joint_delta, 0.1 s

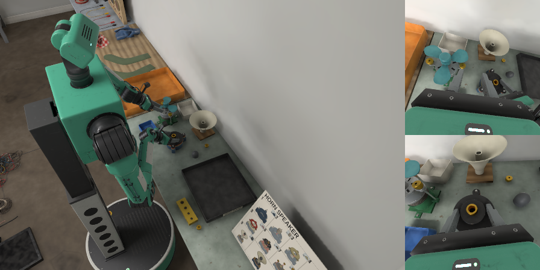R joints 4 -1 -65 89 -39 -61 -120, 424 149 870, 74 20 -64, 26 -97 0, 66. L joints 10 70 -62 135 -10 -54 -93, 410 282 996, 71 -13 -69, -7 -99 11, 44. Torso joints 853. Base. Camera 32 -954 2183, 31 59 -75, 88 -47 0

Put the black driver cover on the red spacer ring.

R499501499510502492494500 L486488507524561453555500 B500500500
